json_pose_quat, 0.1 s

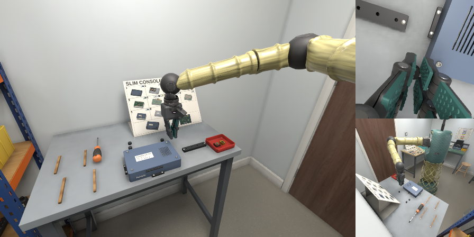R 760 -377 76, 0 -1 -100, 43 90 -1, 9. Base. Camera 329 110 472, 57 -70 -44, -77 -63 1
{"arm": {"position": [0.760, -0.377, 0.076], "rotation": [0.002, 0.218, 0.976, -0.004], "gripper": 0.009}, "base": [0.000, 0.000, 0.000]}

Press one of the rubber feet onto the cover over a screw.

{"arm": {"position": [0.722, -0.337, 0.077], "rotation": [-0.001, 0.218, 0.976, -0.004], "gripper": 0.000}}
